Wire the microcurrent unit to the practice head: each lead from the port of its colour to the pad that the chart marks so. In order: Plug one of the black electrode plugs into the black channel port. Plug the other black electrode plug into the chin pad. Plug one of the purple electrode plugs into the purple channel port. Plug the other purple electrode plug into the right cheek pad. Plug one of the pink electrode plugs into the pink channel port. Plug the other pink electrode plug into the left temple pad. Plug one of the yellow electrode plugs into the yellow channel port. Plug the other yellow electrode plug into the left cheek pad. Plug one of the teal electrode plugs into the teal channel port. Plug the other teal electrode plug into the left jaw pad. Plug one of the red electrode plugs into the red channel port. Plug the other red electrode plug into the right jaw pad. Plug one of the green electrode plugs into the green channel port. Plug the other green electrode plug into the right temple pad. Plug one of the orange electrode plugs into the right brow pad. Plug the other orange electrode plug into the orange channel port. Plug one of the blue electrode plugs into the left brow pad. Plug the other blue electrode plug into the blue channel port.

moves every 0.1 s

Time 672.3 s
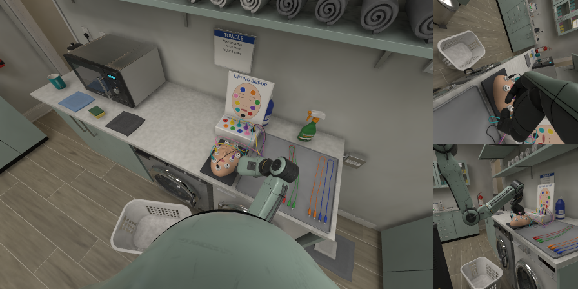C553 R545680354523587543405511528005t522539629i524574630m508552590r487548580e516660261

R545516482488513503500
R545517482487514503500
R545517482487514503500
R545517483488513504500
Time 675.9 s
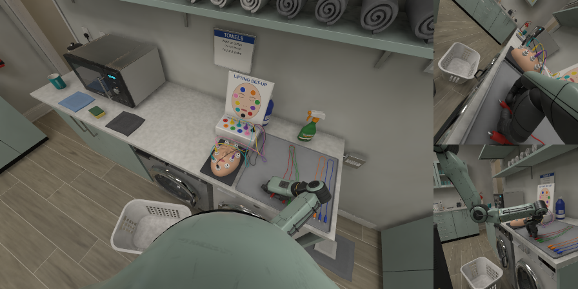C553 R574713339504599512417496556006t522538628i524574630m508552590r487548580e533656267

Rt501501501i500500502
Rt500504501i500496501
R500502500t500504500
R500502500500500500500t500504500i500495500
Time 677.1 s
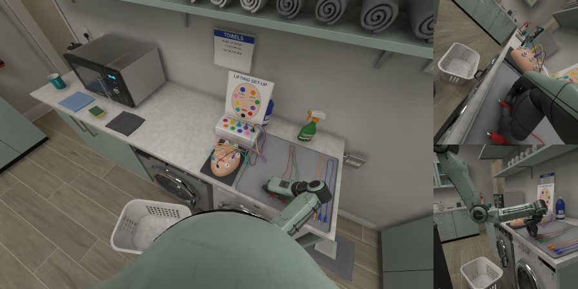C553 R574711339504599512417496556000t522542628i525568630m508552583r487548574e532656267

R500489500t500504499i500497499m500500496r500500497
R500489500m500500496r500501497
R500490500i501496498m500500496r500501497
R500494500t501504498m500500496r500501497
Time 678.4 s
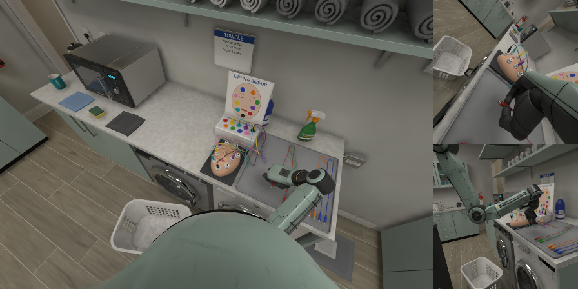C552 R571689346514597519421499562000t522545628i525567630m508554577r487551569e529657267

R482468539506506493500
R480474543506505494500t504520489i504480487m500500499
R479478545507505494500
R478482547507506493500
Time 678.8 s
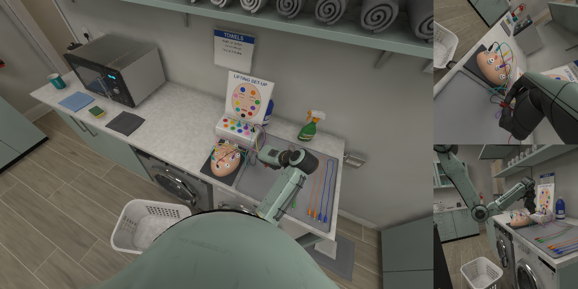C553 R563676365526593525427502569000t521545628i525567631m508554576r487551568e526657272

R478485548507506493500
R478488549507506493500
R477491549507506493500
R477493549507506492500
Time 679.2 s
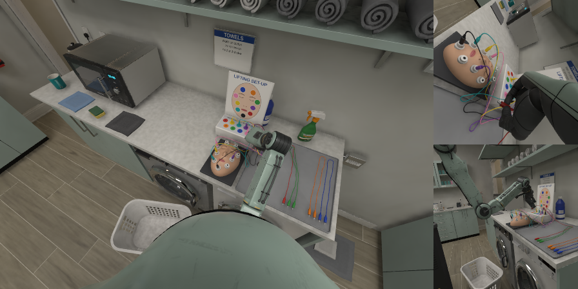C553 R554670387538587530435502576000t521544628i525567631m508554576r487551568e522655280

R477495550507505492500
R477497550507505493500
R477499550507506493500
R477501550507506493500
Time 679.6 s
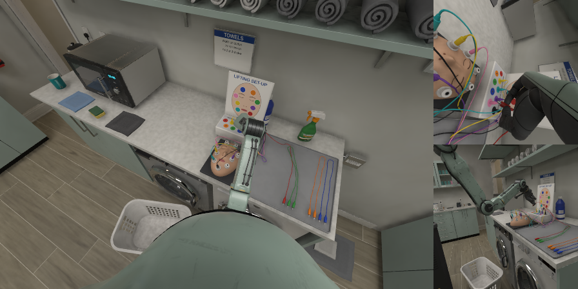C553 R544668409551579534442502582000t521545628i525567631m508554576r487551568e517652290

R477502550507505492500
R477504550507505492500
R478506550507505493500
R479507546506505493500
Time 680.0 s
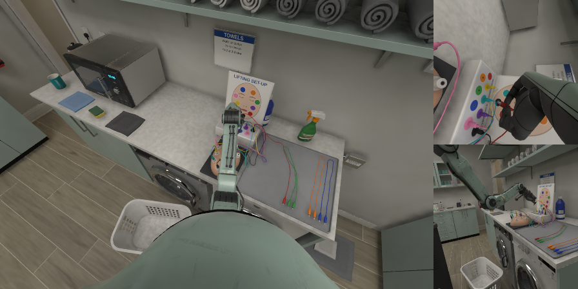C553 R535669432562570536450500587000t521545628i525567631m508554576r487551568e511645303

R481508542505505494500
R484509535505504495500
R488511528505503495500
R490512523504502496500
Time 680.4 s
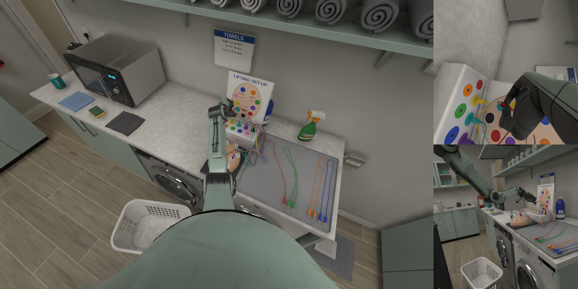C553 R528672448570562535456498590000t521545628i525567631m508554576r487551568e505635315

R490512521503502497500
R492516517502501497500
R496525509501500498500t505519490i505480486
R499531503501500499500
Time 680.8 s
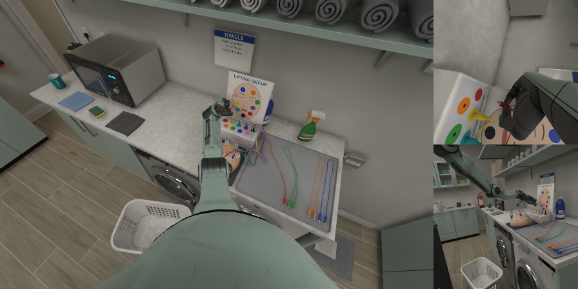C553 R524679455574558536459497591000t521544628i524567631m508554576r487551568e502626324

R501524500
R501511499
R501504499t504517491i504482487r500501499
R500501500t504513494i503485490m500500499
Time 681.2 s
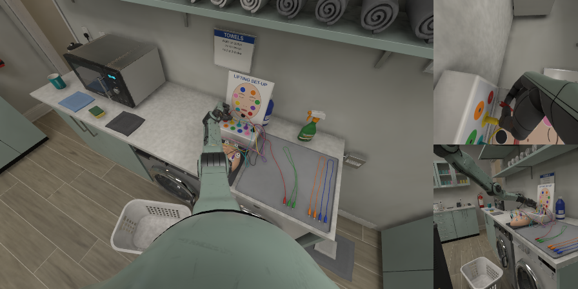C553 R524686455574557536458496591000t521544628i525567631m508554576r487551568e502624326

Rt503509497i502489493m500501498r499501498
Rt503508497i501490493m500500499
Rr499500500
Rr500500501
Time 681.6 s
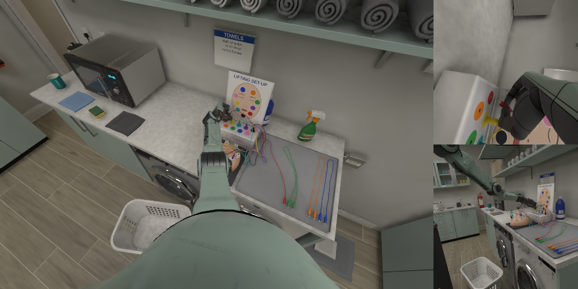C553 R524686455574557536458496591000t523543629i525567631m508554575r486552566e502623326

R500501500
R498506500
R496511501500501500500
R497512501
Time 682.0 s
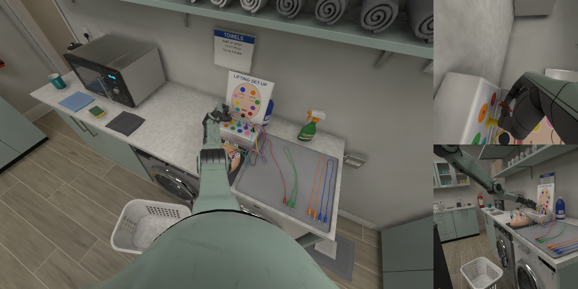C553 R524688455574557536459496591000t523543629i525567630m508554575r486552567e501620329

R498509500t501510496i502489493m500500501
R498506498t501509497i502490494
R498505496499500500500t502510496i502489493
R498505496t503512495i503487492
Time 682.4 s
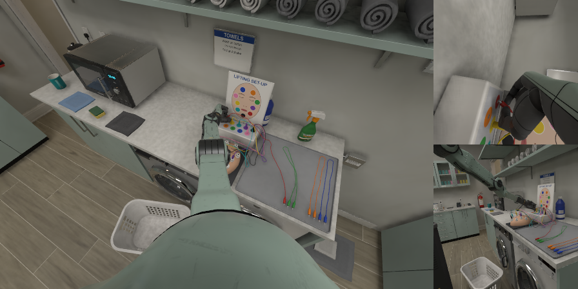C552 R523690455574557536459496591000t522543629i525567631m508554575r486552567e500615333

R497505496t503515493i503485490
R495504496t503517492i503483489
R492504495t504517491i502481487
R491503494t505519489i502479485
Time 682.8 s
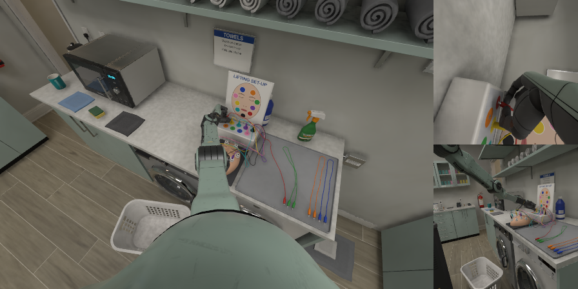C553 R521690454574557535459496591000t521545628i525568631m508554576r486552567e499619329

R491503493
R490503493
R490503494i504480485
R494504497
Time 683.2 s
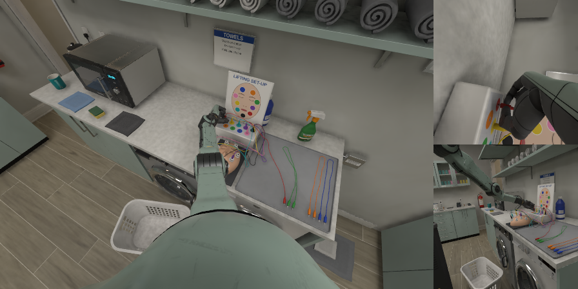C553 R519690453574557535459496591000t521545629i525568631m508554576r486552567e498624326

R499504500
hold
hold
hold
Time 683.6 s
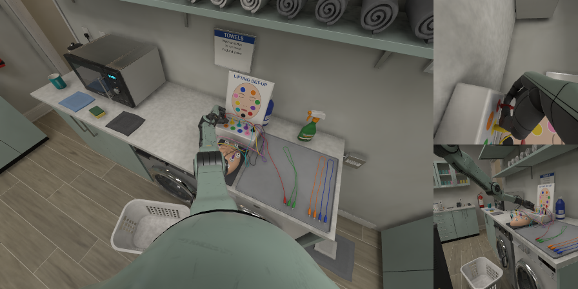C552 R519690453574557535459497591000t522544629i525568631m508554576r486552567e499623327

hold
Rt505521488i505478483
R499503499
R499505499t505522487
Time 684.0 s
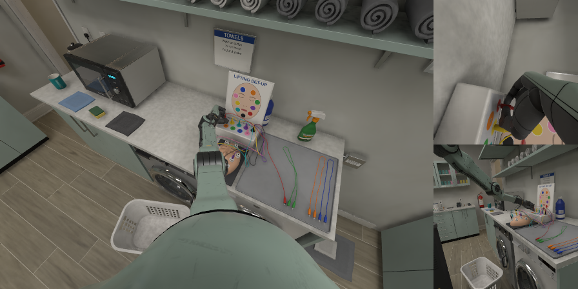C552 R519690453574557535459497591000t522544629i524568631m508554576r486552567e499623327

R499508498
R499511498
R500513498
R500515498
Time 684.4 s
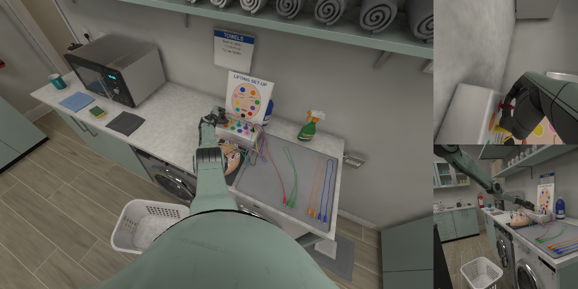C552 R519691454574557536459496591000t520544629i524568631m508554576r486552567e498620330

R500517497e499485510
Rt506522486i505478484e500493505
hold
hold
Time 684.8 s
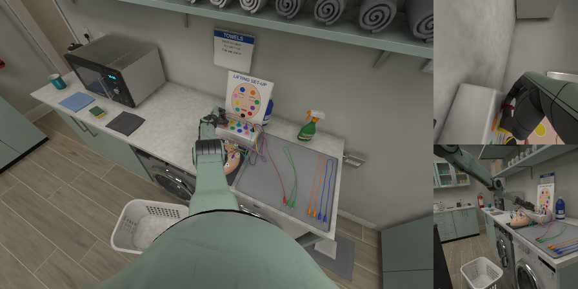C552 R519692454574557536459496591000t519544628i524568631m508554576r486552567e498614334

R500508498e501516489
R500503499e501524483
R500500499e501520486
R500498499e500511491
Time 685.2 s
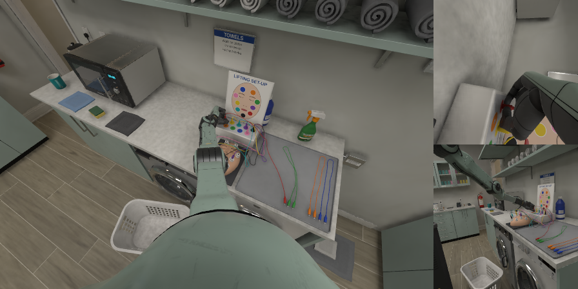C553 R519692453574558535459497591000t520544628i525568631m508554576r486552567e499621328

R499497499e500505495
hold
R499498499
hold
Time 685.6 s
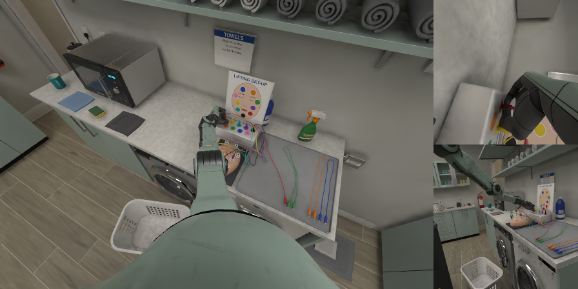C553 R519692452574557535459497591000t521544628i525568631m508554576r486552567e499622327

hold
R499500499t502512494i502488493
Rt499500500i500499500
R499500499t500499500i500501500
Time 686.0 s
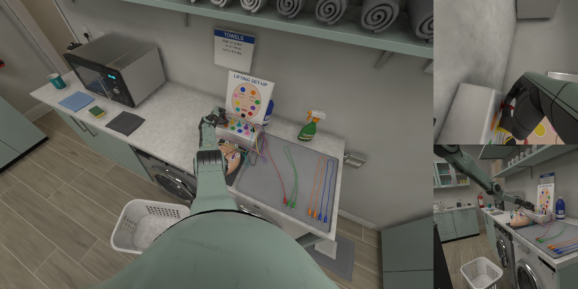C553 R519692453574557535459497591000t520544628i524568632m508554576r486552567e499622327

R500499500
R501491500t501499500i500501500
R501481500t500499500
R501474498499500501500t500495499i500504499
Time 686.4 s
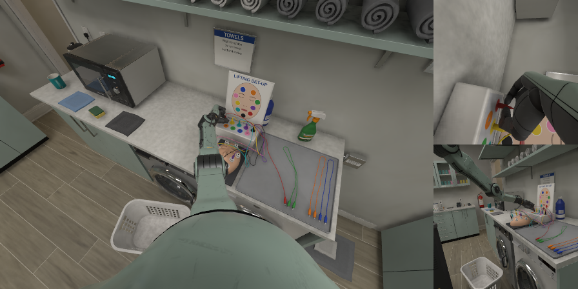C553 R519688452574557535459497591000t521542629i524570632m508554576r486552567e499626324

R502470497498499501500t500496500i500504499m500500501r500500501
R504471494497498502500t501498500m500499506r500498505
R508475488496497503500m500499507r501496508
R509481485496497502500m500500507r501497508
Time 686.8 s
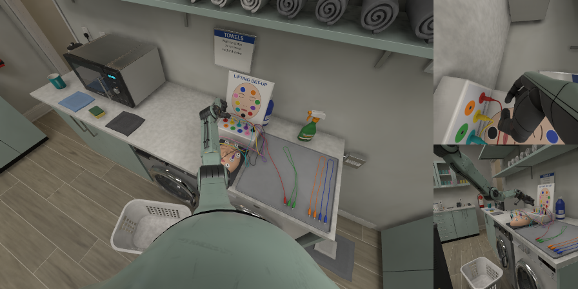C553 R521676450571561535456499590005t521539628i524574631m508553581r486550572e502633318

R506489491498498501500t501500500m500500507r500499506
Rm500499506r500500505
R500501500m500499505
hold
